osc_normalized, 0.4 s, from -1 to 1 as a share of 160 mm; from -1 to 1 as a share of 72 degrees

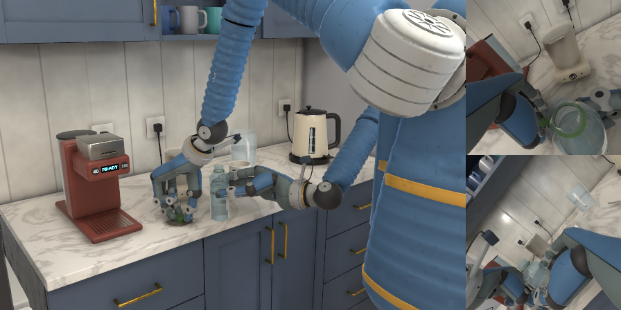R 671 136 95, 50 86 -14, 87 -50 0, 51, tips 27 34 198, 37 110 200, 7 111 199, -22 110 194. L 730 248 26, 0 0 -100, -94 -34 0, 23, tips 26 -48 198, 42 -96 200, 11 -97 199, -18 -65 103. Camera -302 845 545, 76 -59 -28, -61 -79 -1

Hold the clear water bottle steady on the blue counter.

[0.002, 0.002, -0.002, 0.000, 0.000, 0.000, 0.53, 0.003, 0.022, 0.000, 0.001, -0.016, 0.000, 0.000, -0.016, 0.000, -0.001, -0.001, -0.007, 0.001, 0.002, 0.272, -0.002, 0.003, 0.111, 0.90, -0.005, -0.005, 0.000, -0.002, 0.016, -0.004, -0.003, 0.006, -0.005, 0.000, -0.007, -0.037]
